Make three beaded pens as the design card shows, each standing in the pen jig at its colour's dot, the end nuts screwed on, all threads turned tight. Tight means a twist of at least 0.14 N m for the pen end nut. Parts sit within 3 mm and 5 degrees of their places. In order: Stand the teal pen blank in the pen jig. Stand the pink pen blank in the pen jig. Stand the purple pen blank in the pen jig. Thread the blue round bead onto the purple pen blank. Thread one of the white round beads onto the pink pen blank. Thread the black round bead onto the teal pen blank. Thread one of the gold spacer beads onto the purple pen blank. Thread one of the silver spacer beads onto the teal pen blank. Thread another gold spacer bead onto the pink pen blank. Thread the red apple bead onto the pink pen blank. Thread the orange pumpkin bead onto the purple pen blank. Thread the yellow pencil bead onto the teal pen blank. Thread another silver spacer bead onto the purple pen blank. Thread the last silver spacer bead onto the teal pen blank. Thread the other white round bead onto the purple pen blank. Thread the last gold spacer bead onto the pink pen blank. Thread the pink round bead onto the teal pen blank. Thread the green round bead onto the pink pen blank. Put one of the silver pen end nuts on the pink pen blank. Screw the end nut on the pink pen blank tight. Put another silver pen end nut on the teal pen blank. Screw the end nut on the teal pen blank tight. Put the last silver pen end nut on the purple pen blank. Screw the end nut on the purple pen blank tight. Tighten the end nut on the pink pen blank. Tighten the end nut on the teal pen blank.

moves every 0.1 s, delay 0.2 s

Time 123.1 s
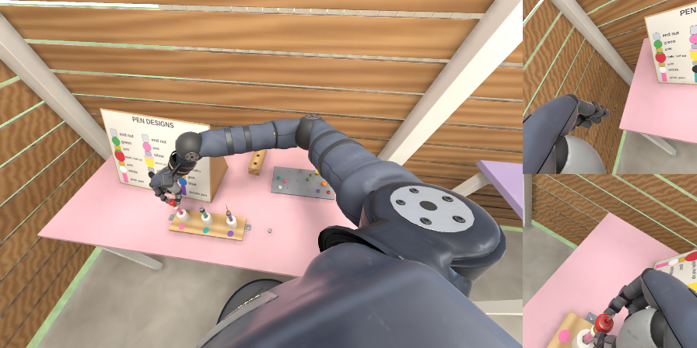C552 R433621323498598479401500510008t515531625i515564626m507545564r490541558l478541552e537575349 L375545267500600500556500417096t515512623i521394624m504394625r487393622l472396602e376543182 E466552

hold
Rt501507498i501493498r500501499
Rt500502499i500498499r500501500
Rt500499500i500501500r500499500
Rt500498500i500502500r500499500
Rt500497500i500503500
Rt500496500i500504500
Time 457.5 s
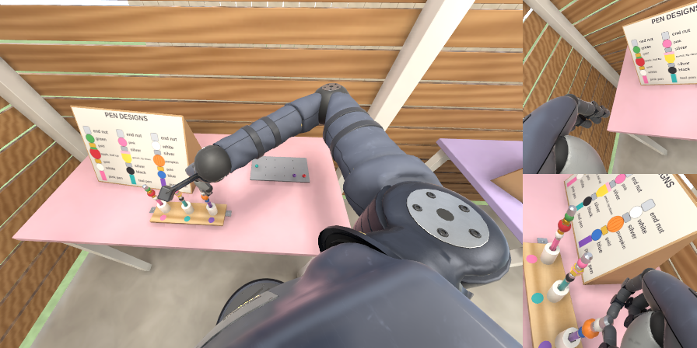C552 R459613329499600499447501585002t517535606i519557608m507545563r490542556l478542551e540558353 L375543267500600500556500417096t515512623i521394624m504394625r487393622l472396602e376542183 E466552

R501500498501538498500e457483492
R501500499501527498500e469483493
R501500499500514499500
hold
R501500500
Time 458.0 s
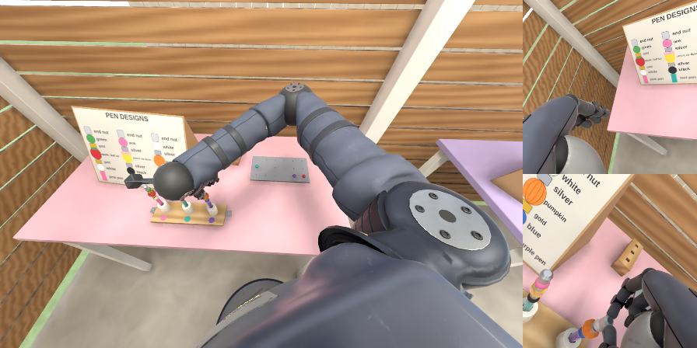C552 R459614328499600500503500600002t517535606i519557608m507545563r490542556l478542551e523555350 L375544267500600500556500417096t515512623i521394624m504394625r487393622l472396602e376542183 E466552

R500500500500500499500
hold
Rt502506497i500495497
Rt500501499i500499499e499494500
R500500500500496500500t500499500i500501500e499485500
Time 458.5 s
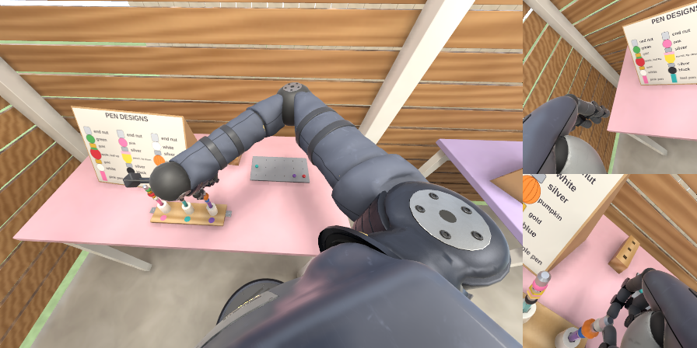C552 R459614328500600500503500600002t517535606i519557608m507545563r490542556l478542551e523555350 L375543267500600500556500417096t515512623i521394624m504394625r487393622l472396602e376542183 E466552

R500500500500487500500t500497500i501502500e506482502
R500500500500476500500t500495502i500503500
R500500501500463500500t500496501i500503500
R500500502499455500500t500498500i500503500
R501500501499451500500i499503500m500499505r500500503l500498504
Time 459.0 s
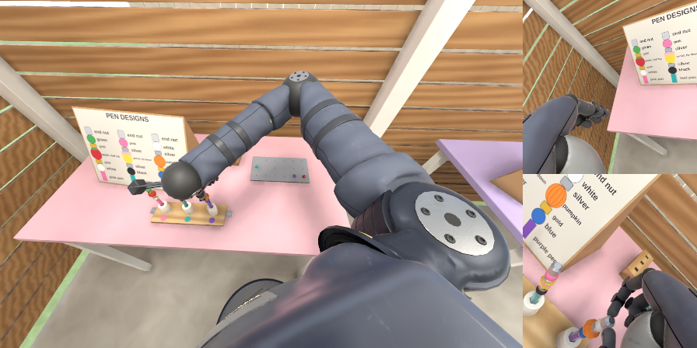C552 R459614328500600500478500597007t516531607i519560608m507545563r490542556l478542551e526549351 L375544267500600500556500417096t515512623i521394624m504394625r487393622l472396602e376542183 E466552

R500499501500449501500t501501500m500498507r500499504l500499503
R499499501500449501500m500499508r500498507l501498506e545491501
R499500500499451500500m499500506l500499502
R498499500499457501500m499500505r500500504l501498503
R498499501499463501500r500500502l501499503
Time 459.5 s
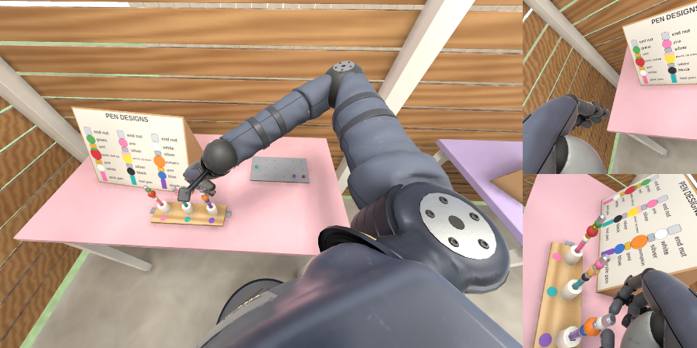C552 R458615328502600500406502534008t517530607i518564608m507544571r490540562l478540556e552544353 L375544267500600500556500417096t515512623i521394624m504394625r487393622l472396602e376542183 E466552

R499500501499467501500m500500502r500500502
R499500501499468501500r500500502
R498499501500469501500l500500501
R497499500500469500500r500500501e496522502
R498500499500465500500e495541503
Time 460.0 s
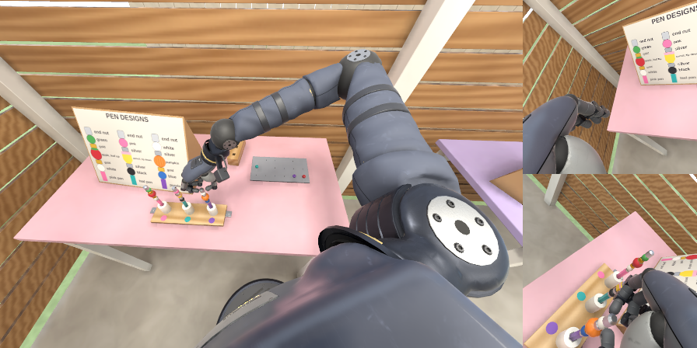C552 R458614329500600500404500472008t517531607i518564608m506543574r490541566l479539559e554540353 L375544267500600500556500417096t515512623i521394624m504394625r487393622l472396602e376542183 E466552

R500501499499460500500
R500500499499456500500
R499500498500452500500
R498500497500450500500
R498500498500450500500
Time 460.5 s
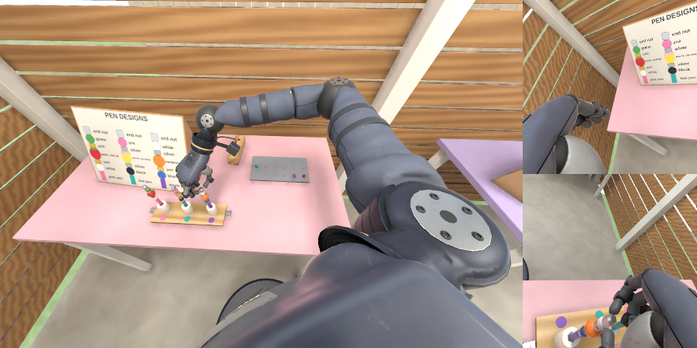C552 R457614328501600500441500420008t517531607i518564608m506543574r490540566l479539559e548553353 L375543267500600500556500417096t515512623i521394624m504394625r487393622l472396602e376542183 E466552

R499500499500456500500e458501493
R500500499500465500500
R500500499501477500500
hold
hold
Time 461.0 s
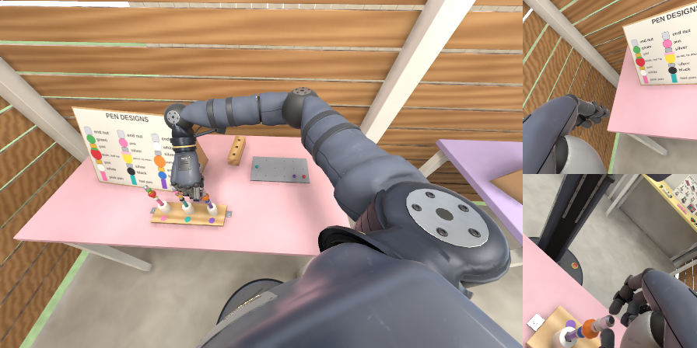C552 R457614327500600499514499401008t517531607i518564608m506543574r490540566l479539559e528558351 L375544267500600500556500417096t515512623i521394624m504394625r487393622l472396602e376542183 E466552

hold
R501500500500500500500
Rt500505500i500495500
hold
R500500500500501500500i500495500
R500500501500503500500t500499500i500495500
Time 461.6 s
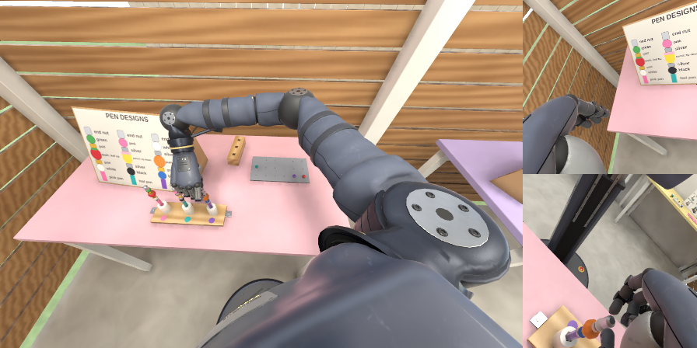C552 R457614327500600500518500402005t517533607i518562608m506543574r490540566l479539559e526558350 L375544267500600500556500417096t515512623i521394624m504394625r487393622l472396602e376542183 E466552

R500500501500509500500t500499498i500497498
R501500501500518500500t501503497i501495497m500500497r500500497l500501498e516499504
R501500501500529500500t501508495i501493495l501500497
R501500502500540500500t501509496m500500497r500500497e536495507
R502500502500546500500t501509496i501492496m500500497r500500497l501501497
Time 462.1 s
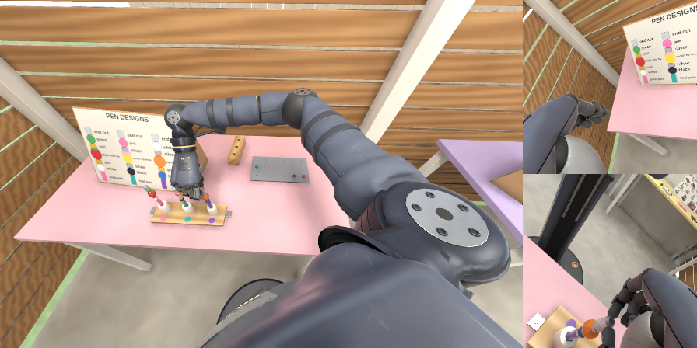C552 R457615327500600500499500400002t517533606i518558607m506544573r490540565l479539558e533558352 L375544267500600500556500417096t515512623i521394624m504394625r487393622l472396602e376542183 E466552

R502499502500549500500m500500497r500500497l500500498
R501500501500548500500m500500497l500500498
R501500501500544501500m500500497r500500497l500500498e529481500
R501500500500540501500m500500497l500501498
R501500500500536501500e514474499
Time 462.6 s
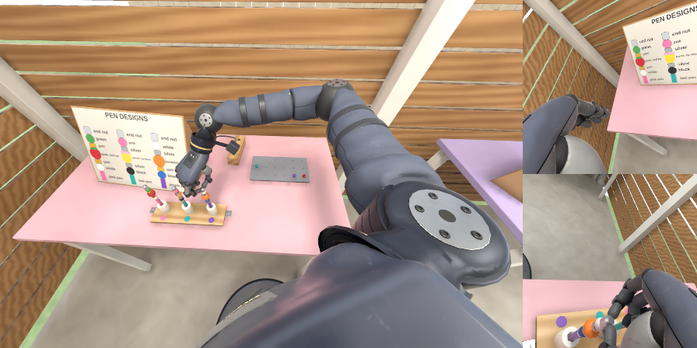C552 R457614328501600500424500435001t517535605i518558607m506544568r490540561l479539554e552551353 L375543267500600500556500417096t515512623i521394624m504394625r487393622l472396602e376542183 E466552

R501500500500533500500m500500497r500501498l500501498 Le500500501
R502500500500532500500e501482498
R502500500500533499500
R501500500500535499500t502508497m500501499r499501499l500501499
R501500500501537500500
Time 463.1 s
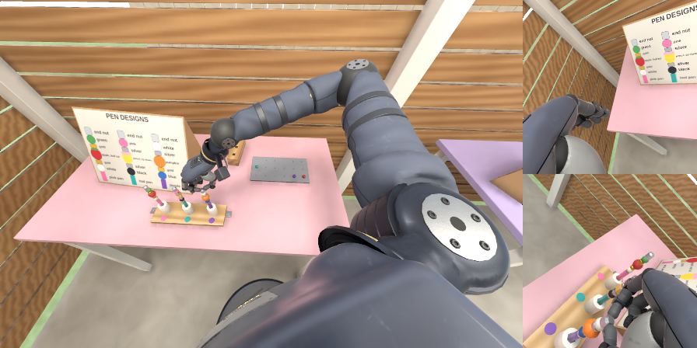C552 R458614329500600500400500493001t517535605i518558607m506544564r491541557l479541551e556542353 L375543267500600500556500417096t515512623i521394624m504394625r487393622l472396602e376542183 E466552

R502500500501543500500
R501500500500548500500m500501499r500501499
R500500500500550500500e459510500
R500500499501551499500
R501500499501551499500e448509494
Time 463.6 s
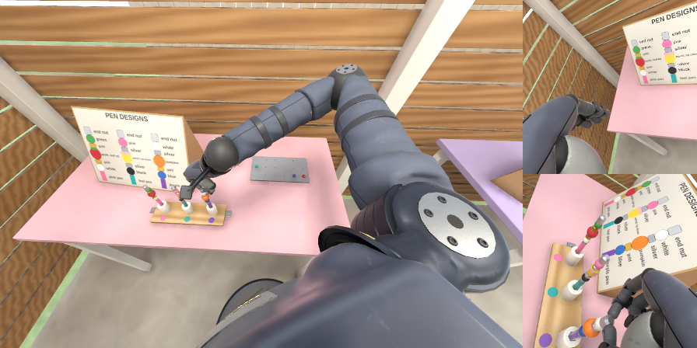C552 R459614329500600499418501557001t517535606i518558607m506545563r490542557l478541551e549548353 L375543267500600500556500417096t515512623i521394624m504394625r487393622l472396602e376542183 E466552

R501500498501548499500
R501500499501539498500e459499491
R501500499500529498500e468487491 Le500499501
R501500499500517499500
hold
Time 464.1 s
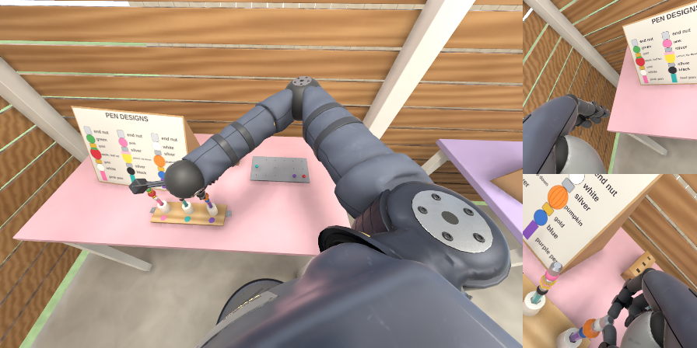C552 R459614328499600500493500600002t517535606i518557607m506545562r490543556l478541551e523549350 L375544267500600500556500417096t515512623i521394624m504394625r487393622l472396602e376542183 E466552

hold
hold
hold
Rt502506497i501494497e498494499
R500500500500498499500t500502499i500498499e498488499
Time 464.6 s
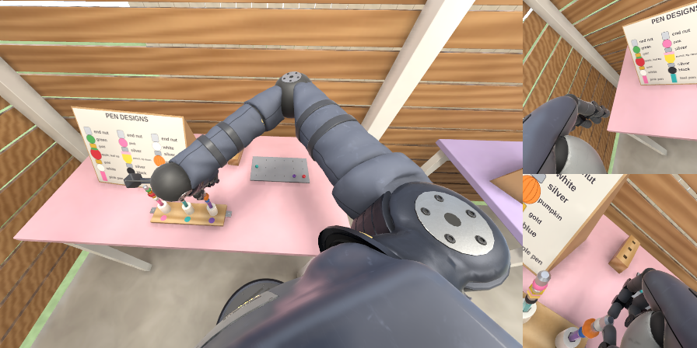C552 R459614328500600500503500600002t517535606i518557607m506545562r490543556l478541551e521549349 L375544267500600500556500417096t515512623i521394624m504394625r487393622l472396602e376542183 E466552

R500500500500489500500t500499500i500501500e504483500
R500500500500478500500t500498500i500502500
R500500501500466500500t500496502i500503500
R500500502499456500500t500496500i500503500
R500500502499451500500
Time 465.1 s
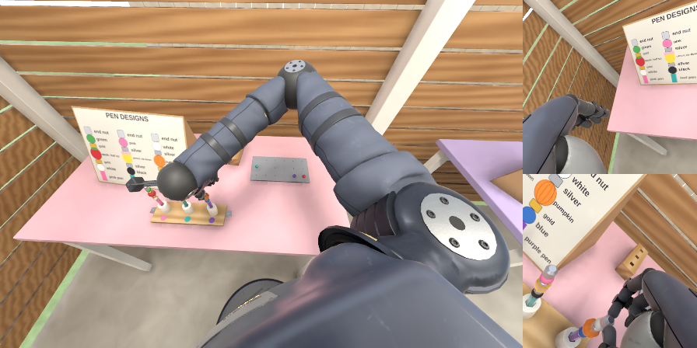C552 R459614328500600500481500598004t517533606i518560608m506545562r490543556l478541551e527542351 L375544267500600500556500417096t515512623i521394624m504394625r487393622l472396602e376542183 E466552

R499499501500449501500t500499499i499502500m500499504r500500503l500499503
R499499500500449501500m500498507r500499504e545492502
R499499500500450501500i500501500m500499508r500498507l501498506
R498500500499457501500i500501500m500499507l500499504
R498500501499464501500m500500505r500500503
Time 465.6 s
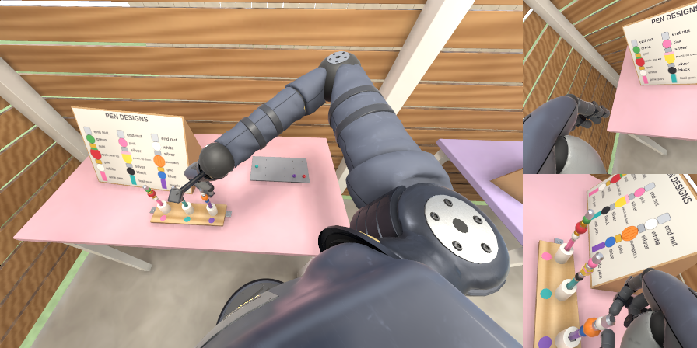C552 R459614328501600500415501553008t517530606i518563608m506544566r490542558l478541553e546540353 L375544267500600500556500417096t515512623i521394624m504394625r487393622l472396602e376542183 E466552

R499499501499468500500t501500501r500500502l500500502
R499499501499470500500m500500502r500500502
R498499501500472501500l501500502
R498500500500473501500r500500502e502520503
R499500499500472501500e504539505
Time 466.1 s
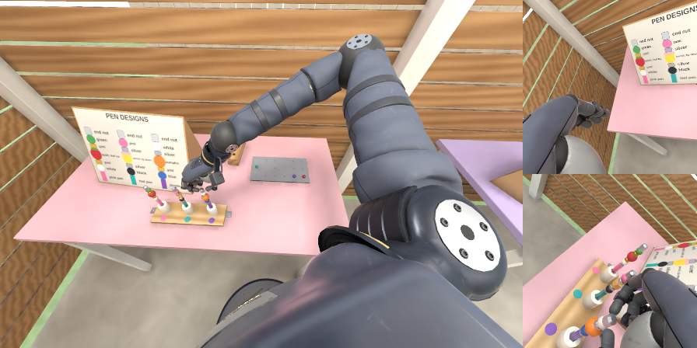C552 R458615328501600500401501488009t518530607i518564608m506543573r490541564l478539558e552533352 L375544267500600500556500417096t515512623i521394624m504394625r487393622l472396602e376542183 E466552

R499500499500467500500l500500501e500550505
R499500500500461500500
R499501499499456500500
R498500498500452500500
R498500498500450500500
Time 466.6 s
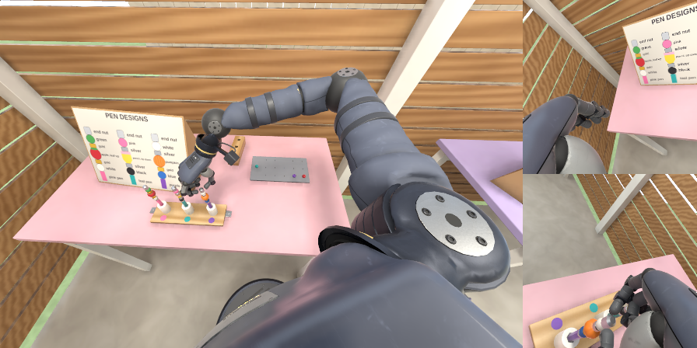C552 R457614328500600500429500430009t518530607i518564608m506543574r490541566l478539559e547552353 L375543267500600500556500417096t515512623i521394624m504394625r487393622l472396602e376542183 E466552

R499500498500450500500e454506494
R500500498500456500500
R500500499501466500500
R500501499501479499500
R500500500501491499500
